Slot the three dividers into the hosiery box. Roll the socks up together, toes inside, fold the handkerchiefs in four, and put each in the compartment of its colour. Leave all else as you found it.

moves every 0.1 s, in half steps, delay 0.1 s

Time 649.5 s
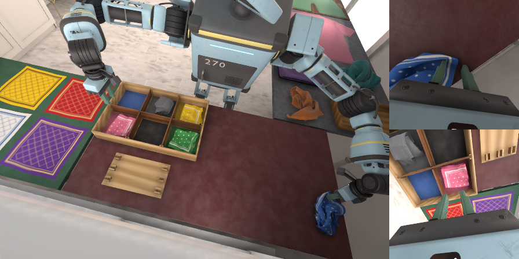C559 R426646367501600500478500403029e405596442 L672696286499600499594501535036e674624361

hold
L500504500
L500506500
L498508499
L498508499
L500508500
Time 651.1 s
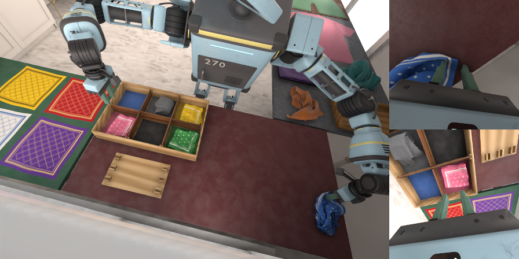C559 R426646368501600500478500403029e405596442 L672697285499600499594502535036e674624361

L496508500500500500493
L496508500
L498508499500500500496
L496508499
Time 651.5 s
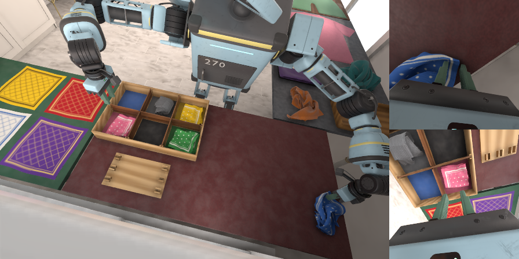C559 R426646368501600500478500403029e405596442 L671697285498600499594502535028e673624361

L496508499500500500495
L494508500
L496508500500500500497
L496508499
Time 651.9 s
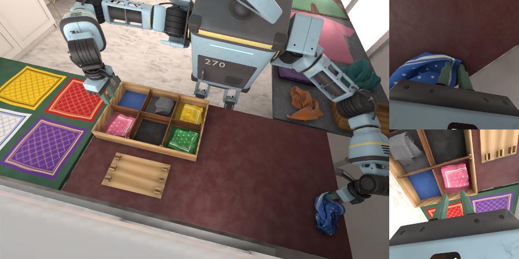C559 R426646368501600500478500403029e405596442 L670697285498600499593502535019e673625361

L496508499500500500495
L494508498499502502500
L496508500499502502497
L494508500499500502500
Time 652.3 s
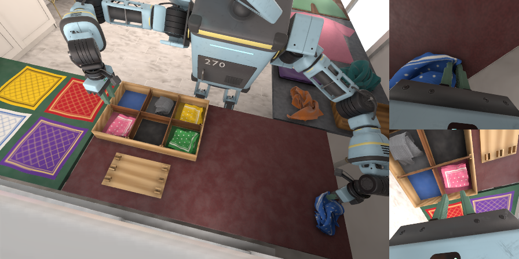C559 R426646368501600500478500403029e405596442 L670697285497600498594503535011e673625360

L494508500499500502495
hold
L496508499501500503500
L496508499
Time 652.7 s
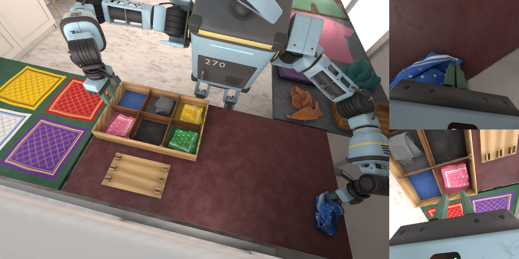C559 R426646368501600500478500403029e405596442 L669697284496600498594505535002e673625361

hold
hold
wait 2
R510500495501500498500 L494492500
R520500493500500496503 L490474498
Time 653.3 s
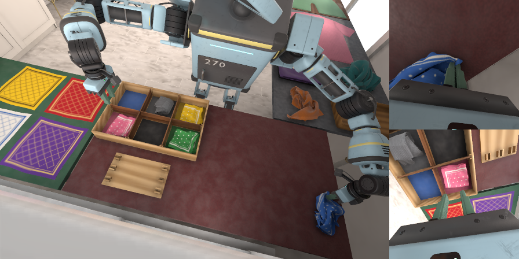C559 R427646368501600500478500403029e405596442 L668697284495600498594505535002e673625360

R532502489498502495500 L489452496
R539502487497502492500 L486436497
R544502485497502490500 L482430497500502500500
R545502483497502490500 L479432498500506500500
